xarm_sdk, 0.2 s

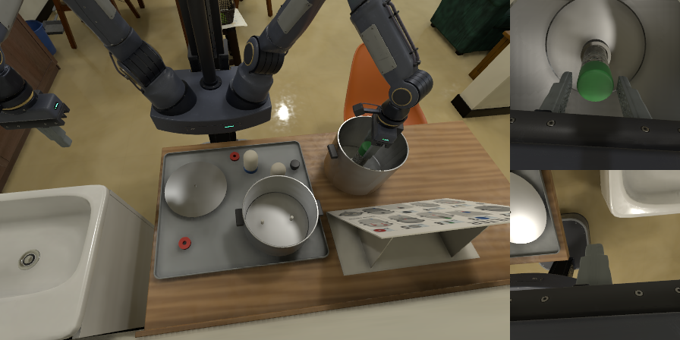R 399 -319 290, 0 0 -100, 0 -100 0, 0. L 395 492 145, 0 0 -100, -93 36 0, 55. Base. Camera 784 89 735, -50 6 -86, 11 99 1
right.set_servo_cartesian([398.7, -318.7, 290.2, 179.9, 0.1, 0.3])
right.set_gripper_position(0)
left.set_servo_cartesian([394.8, 491.6, 144.9, 179.8, -0.1, -111.3])
left.set_gripper_position(423)
base.move(0.0, 0.0, 0.0)

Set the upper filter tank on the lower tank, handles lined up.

right.set_servo_cartesian([398.5, -319.0, 290.2, 180.0, 0.0, 0.3])
right.set_gripper_position(1)
left.set_servo_cartesian([392.7, 472.6, 193.1, 179.8, -0.1, -113.3])
left.set_gripper_position(393)
base.move(0.1, 0.0, 0.0)
